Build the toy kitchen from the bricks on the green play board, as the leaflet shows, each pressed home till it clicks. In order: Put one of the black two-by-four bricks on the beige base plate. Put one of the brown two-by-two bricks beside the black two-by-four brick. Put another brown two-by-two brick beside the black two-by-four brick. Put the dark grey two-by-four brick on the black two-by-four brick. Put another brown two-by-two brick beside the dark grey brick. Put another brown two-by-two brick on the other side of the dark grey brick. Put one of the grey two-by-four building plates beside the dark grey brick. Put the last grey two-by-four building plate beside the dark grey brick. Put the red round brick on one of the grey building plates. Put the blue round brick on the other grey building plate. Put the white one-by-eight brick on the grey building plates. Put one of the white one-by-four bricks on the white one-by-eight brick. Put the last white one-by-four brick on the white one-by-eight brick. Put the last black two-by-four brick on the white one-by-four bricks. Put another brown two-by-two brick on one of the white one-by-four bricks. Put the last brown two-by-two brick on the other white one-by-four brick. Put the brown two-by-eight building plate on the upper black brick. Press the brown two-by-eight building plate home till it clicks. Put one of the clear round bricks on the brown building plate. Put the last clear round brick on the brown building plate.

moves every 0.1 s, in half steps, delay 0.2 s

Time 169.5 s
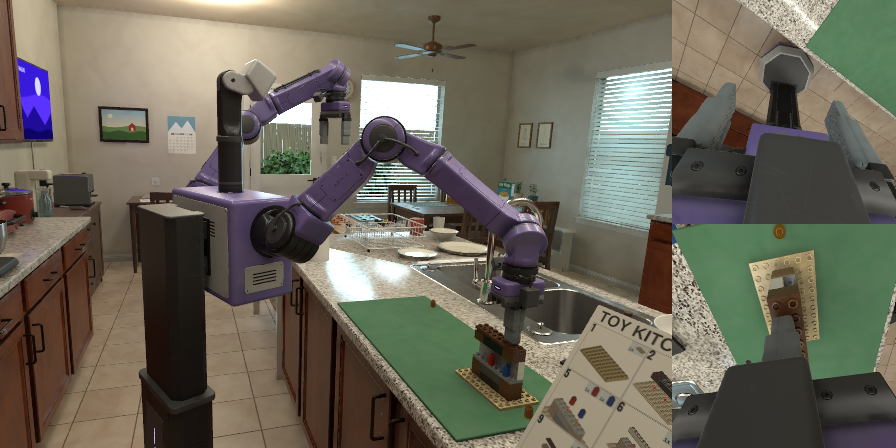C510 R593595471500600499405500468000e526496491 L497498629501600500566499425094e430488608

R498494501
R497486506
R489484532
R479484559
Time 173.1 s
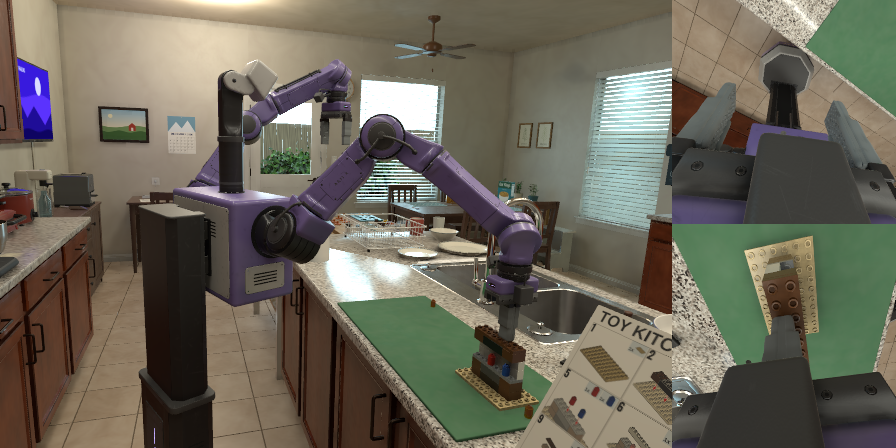C510 R591595475499600500405499468000e524494493 L498499629501600500567499425094e430488608

R497490502
hold
hold
hold
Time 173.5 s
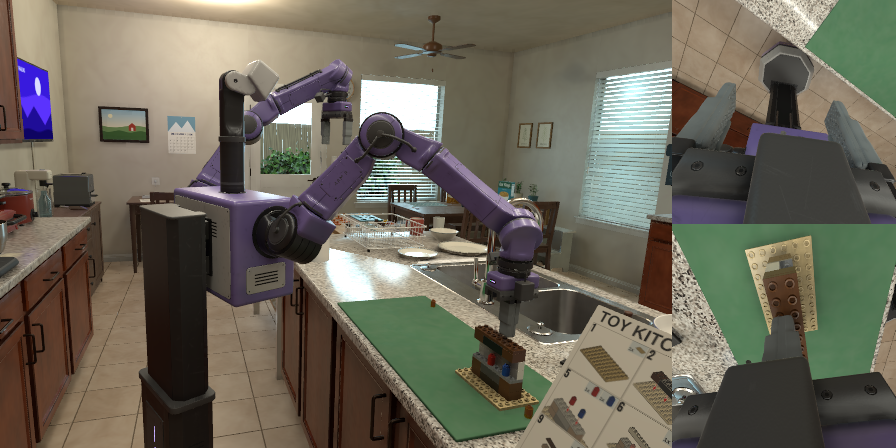C510 R591593475499600500405499468000e523493493 L498498629500600500567500425094e430488608

R505494481500500500536
R509486456
R521486416
R529498386
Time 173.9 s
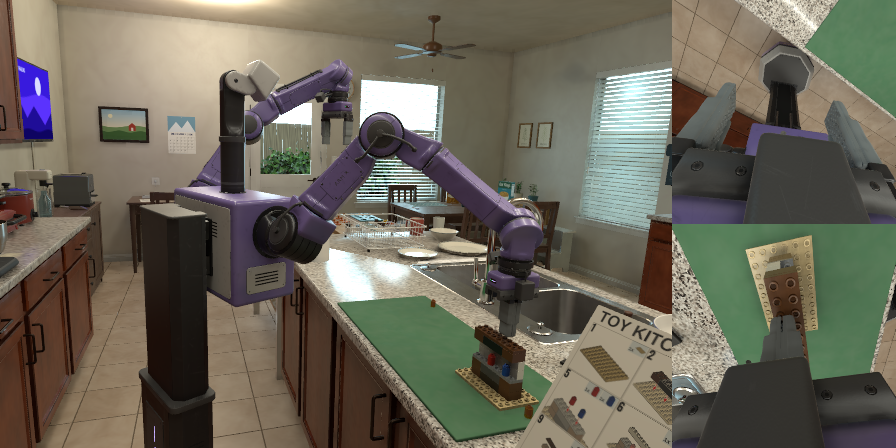C510 R592593475499600500405499468015e523493493 L498499629500600500567500425094e430488608

R530536381
R525574393e543560431
R516608428499500498500
R508622463
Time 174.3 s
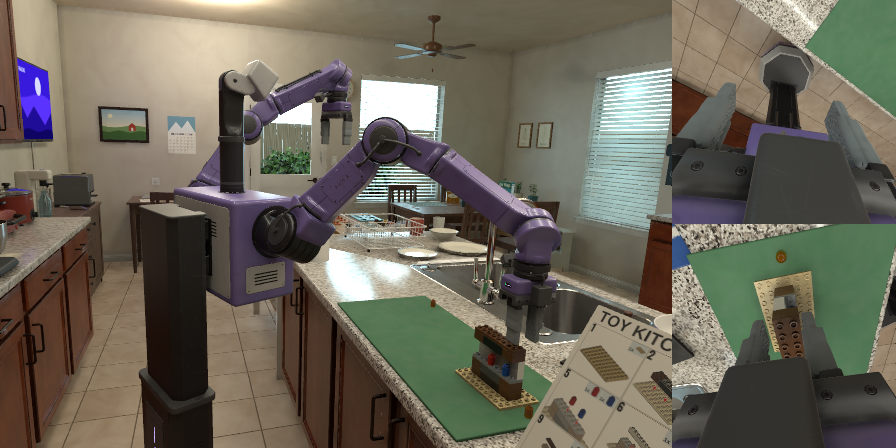C510 R596593458499600500405499468036e528499483 L498498629501600500567500425094e430488608

R504612486
R501590497
R500556500
R497530499
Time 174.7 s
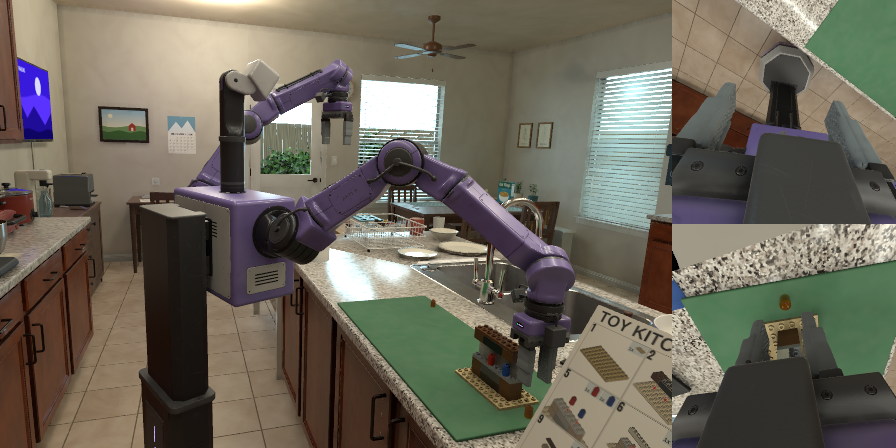C510 R597610451499600500405499468036e535508478 L498498629500600500567500425094e430488608

hold
hold
hold
hold
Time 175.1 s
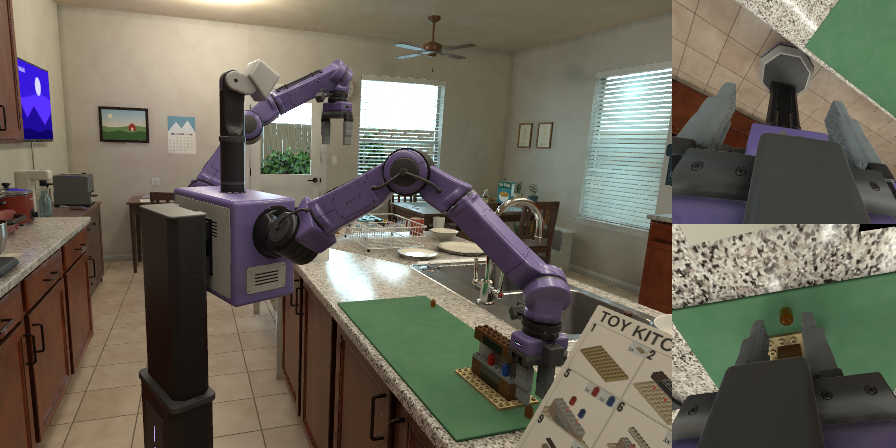C510 R597616451500600500405500468036e536510477 L498498629500600500567500425094e430488608

R501476502
R501448502
R506408506
R515382517
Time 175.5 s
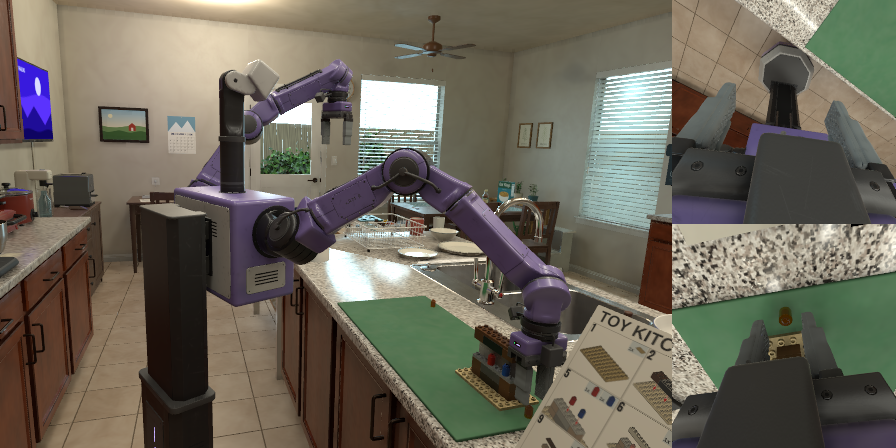C510 R597615451500600500405500468036e535508478 L498499629500600500567500425094e430488608

R541390543
R567416572
R588454592
R596480597
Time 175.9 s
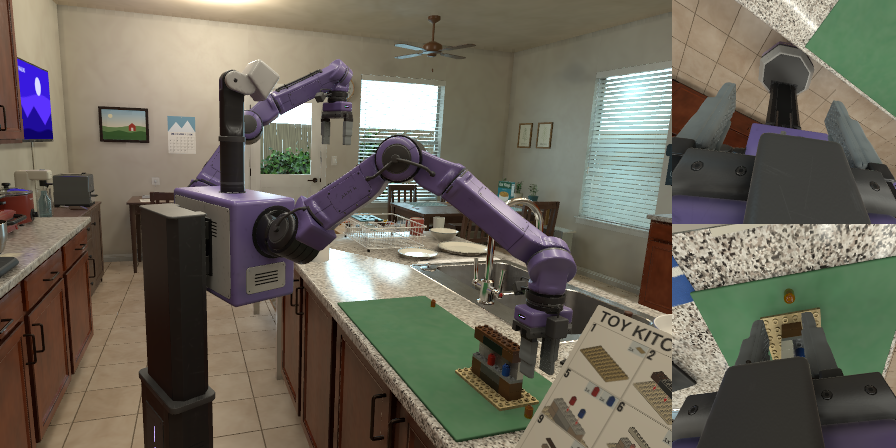C510 R600598455500600500405500468036e532503482 L498498629500600500567500425094e430488608

R584494585
R564500567502500499500
R539500542
hold
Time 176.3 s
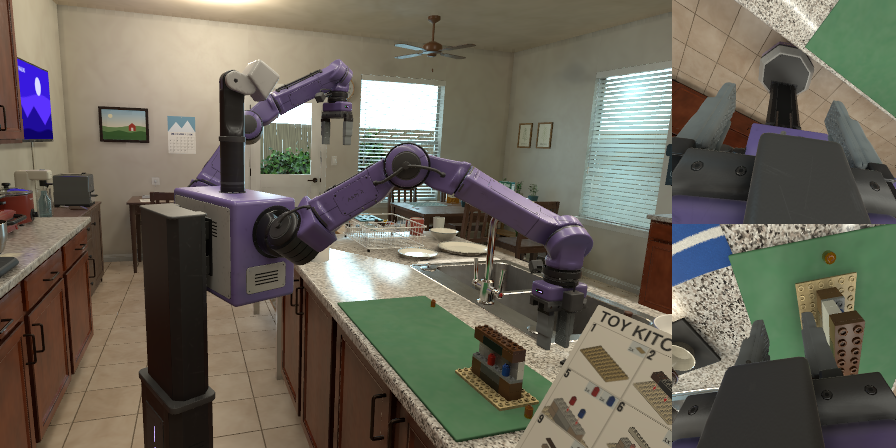C510 R613595467499600499405499468036e537509487 L498499629500600500567500425094e430488608

hold
hold
hold
R489484490
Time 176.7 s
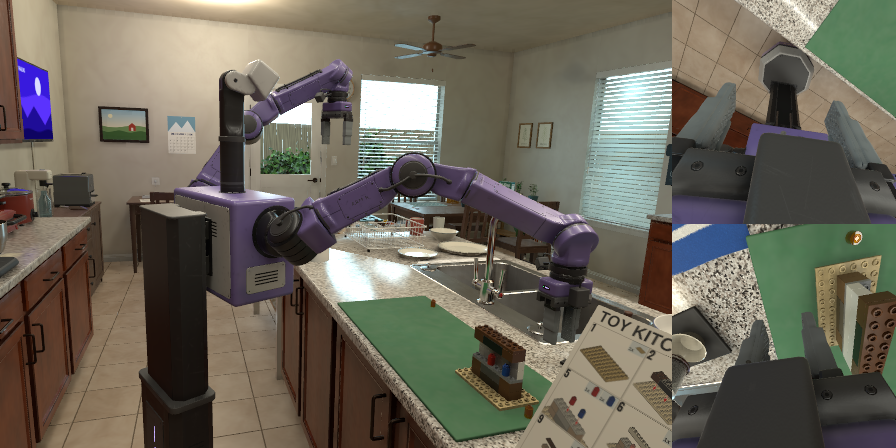C510 R618595472500600500405500468036e540512489 L498498629500600500567500425094e430488608

R473470474
R443470445
R416488419
R405530409
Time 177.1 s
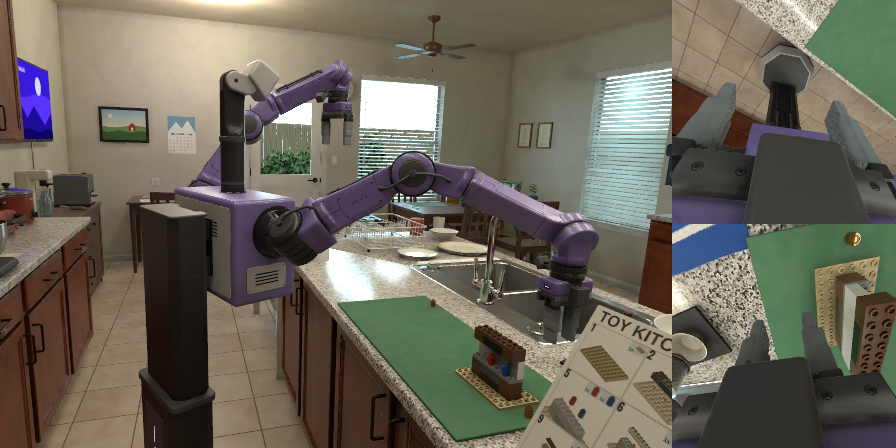C510 R616592471500600500405500468036e537509487 L499499629500600500567500425094e430488608

R410572413
R427608431e494508457
R447622450e510528462
R467612468e517536469
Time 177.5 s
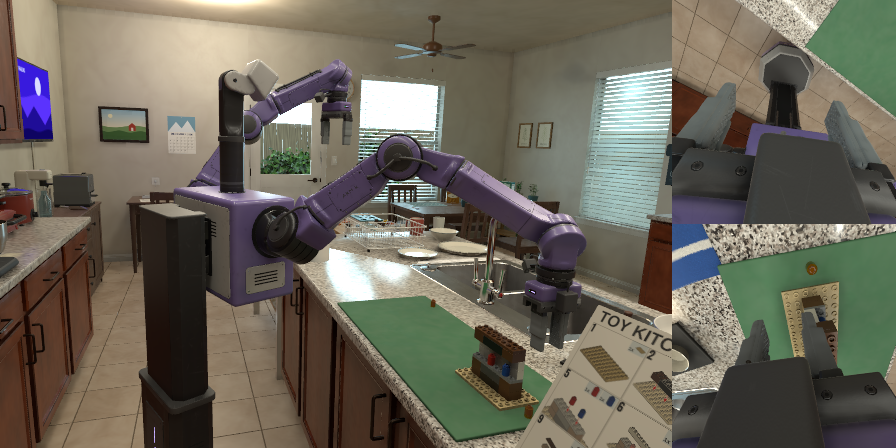C510 R604595459501600500405501468036e532503483 L498498629500600500567500425094e430488608

R479588480
R487556489
hold
R497510499
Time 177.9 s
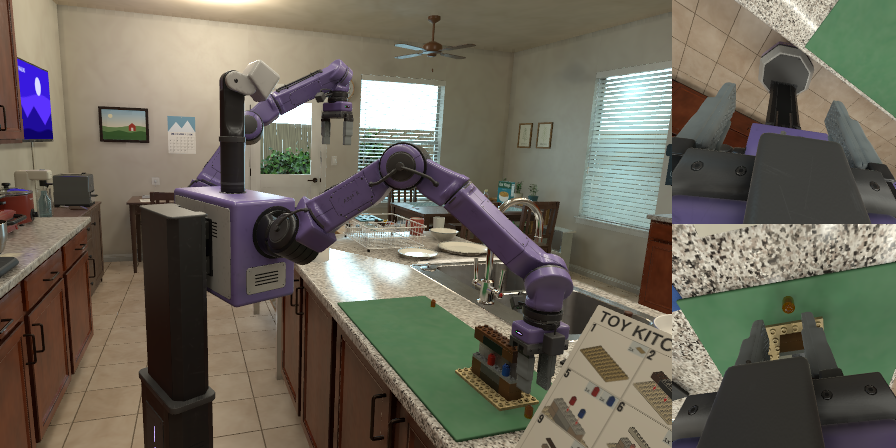C510 R597612452500600500405500468036e534508477 L498499629500600500567500425094e430488608

hold
hold
hold
R500478500
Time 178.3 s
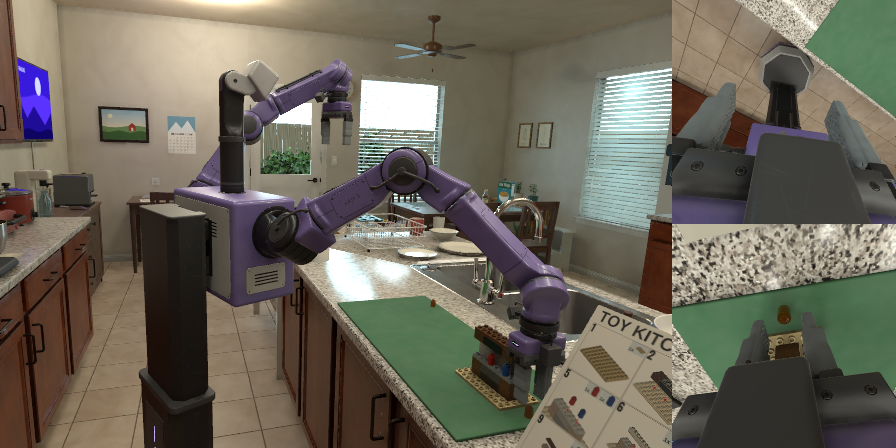C510 R597616452500600500405500468036e535509477 L498499629500600500567500425094e430488608

R498450501
R497412502
R490386506
R464382518e448426546
R434396534e440420576
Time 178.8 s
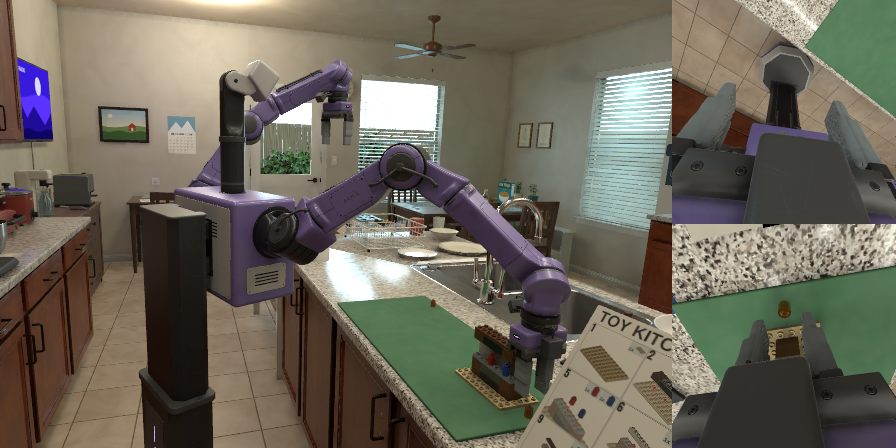C510 R597608452500600500405500468036e531504478 L498499629500600500567500425094e430488608

R402428550e437420602
R383456561e430430610
R376478565e431444608
R383494561e437460602
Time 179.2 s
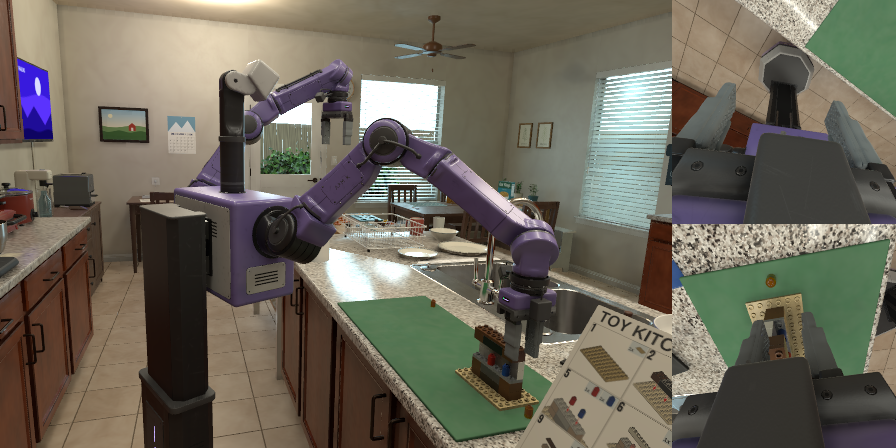C510 R589594456501600500405501468036e525495487 L498498629500600500567500425094e430488608

R406510545e457476576
R435524531
R463526517
R482518508
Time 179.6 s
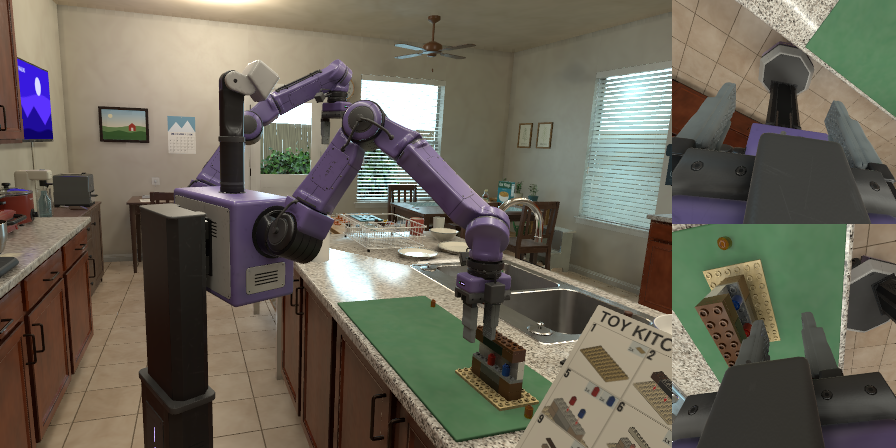C510 R570592466501600500405501468036e514487504 L498499629500600500567500425094e430488608

hold
hold
R498500501
hold
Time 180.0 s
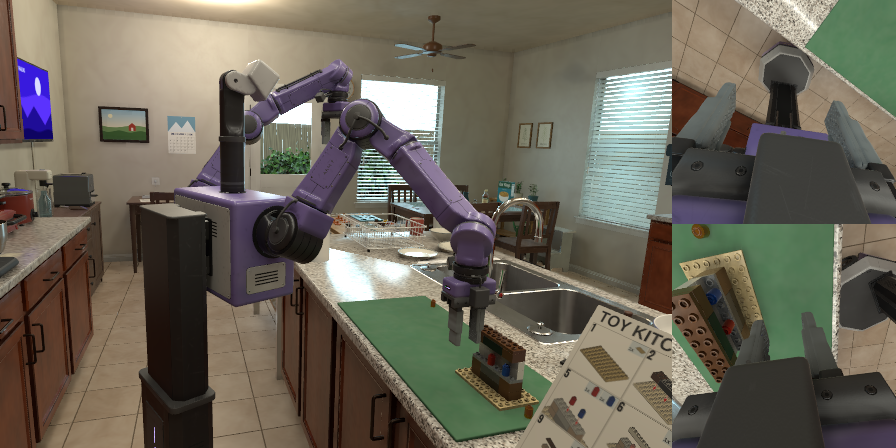C510 R567595467500600500405500468036e514487505 L498499629500600500566500425094e430488608

R502498499
R512486493
R528472484
R560470467
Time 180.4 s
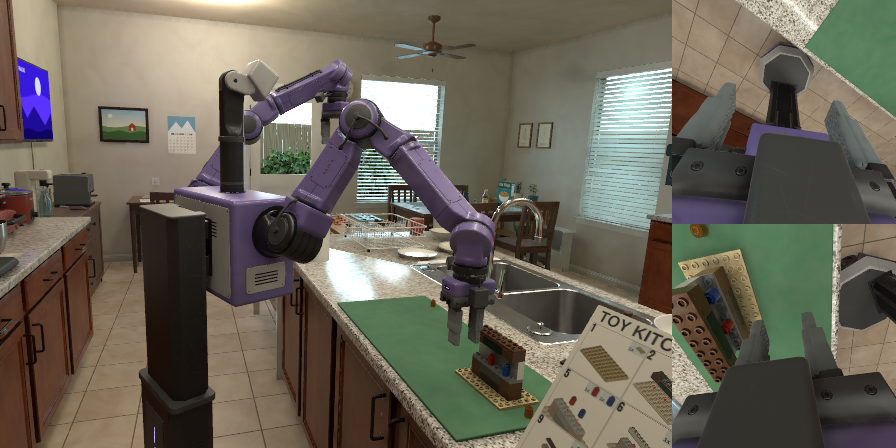C510 R567595467500600500405500468036e514487505 L498499629500600500567500425094e430488608

R591480454
R614500441
R624520435
R615552440
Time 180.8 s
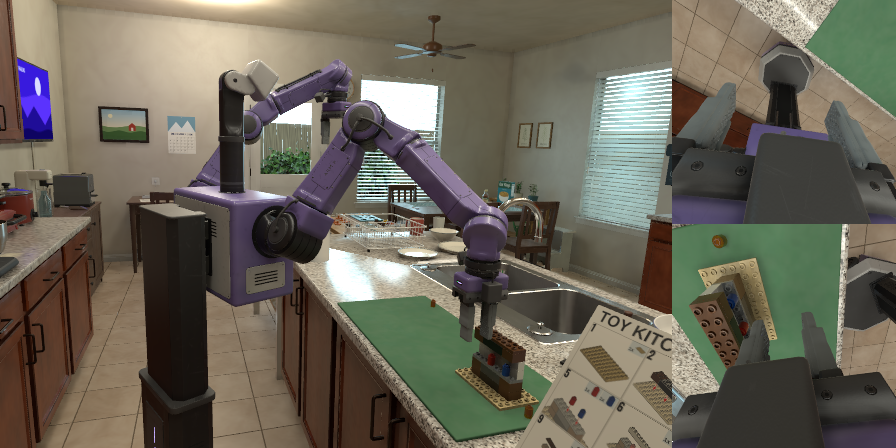C510 R574591464500600500405500468036e517488502 L498498629501600500567499425094e430488608

R597580448
R565604464
R537614481
R517604493
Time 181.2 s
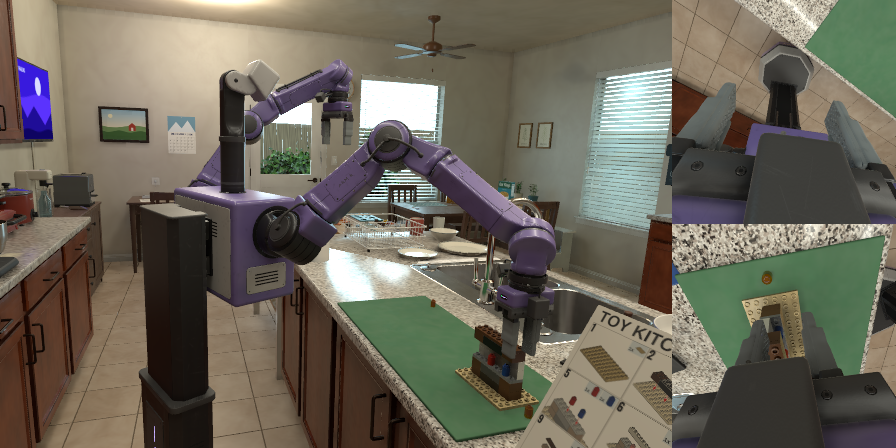C510 R592596454499600500405499468036e530499493 L498499629500600500567500425094e430488608

R505584497
R500554500
R500528500
hold
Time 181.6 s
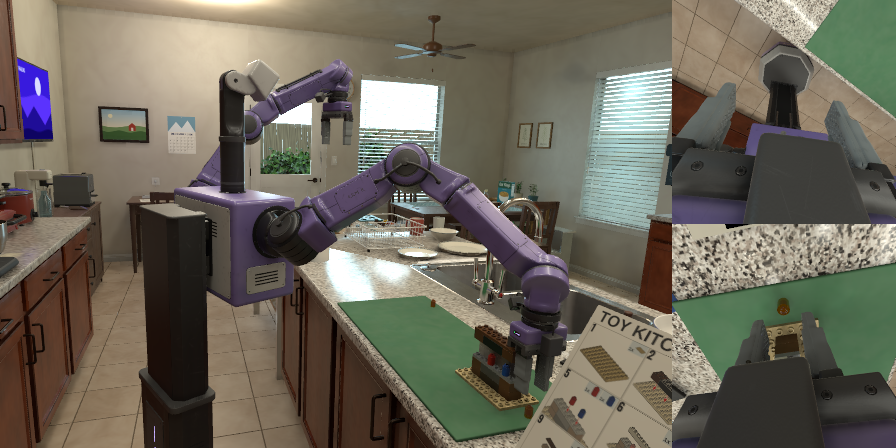C510 R597614452499600500405500468036e539511488 L498498629500600500567500425094e430488608

hold
hold
hold
R498510501500500500489
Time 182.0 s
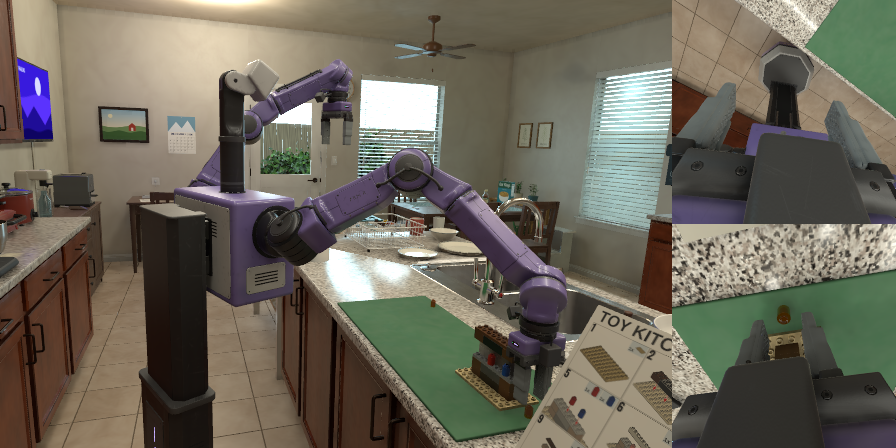C510 R596616452500600500405500468036e539511488 L498499629500600500567500425094e430488608

R498522501
R498536501
R500540500
R500532500
hold
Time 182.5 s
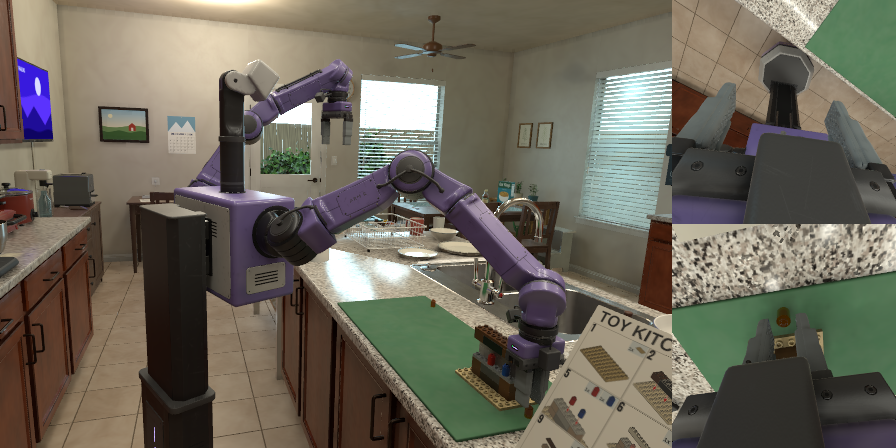C510 R596618452500600500405500468025e540513488 L498499629500600500567500425094e430488608

hold
hold
hold
hold
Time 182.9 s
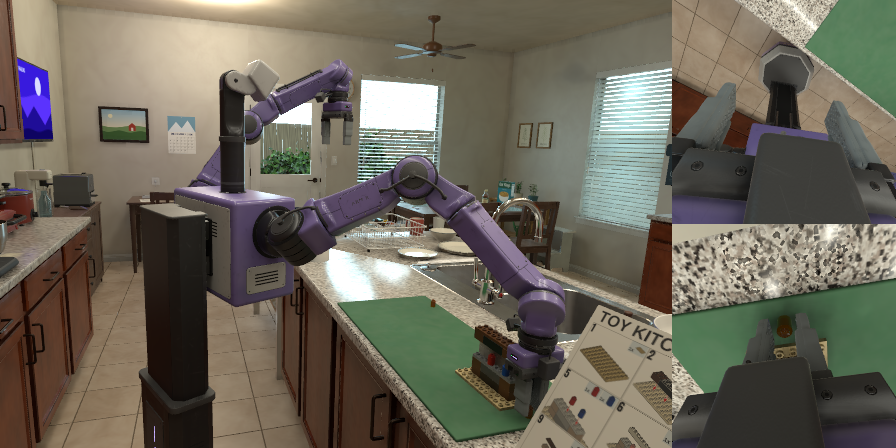C510 R597622452500600500405500468025e541515487 L498499629500600500567500425094e430488608

R499500498500500500475
hold
hold
R500500500
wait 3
